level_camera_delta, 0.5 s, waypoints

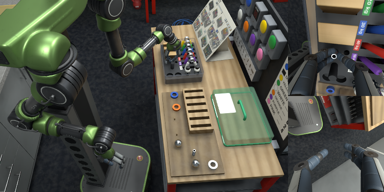R -195 1119 502, 34 94 -9, 91 -35 -24, 40, tips 0 -29 145, 12 28 146, -12 28 146. L 115 1151 1224, -8 100 -1, 100 8 4, 3, tips 0 9 145, 12 -9 146, -12 -11 147. Base. Camera 2077, -4 78 63, 100 6 0

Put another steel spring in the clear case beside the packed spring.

R500500500500500500501t500500500i500500500m500500500 L500502500500500500497t500498499i500502499m500503499 B500500500
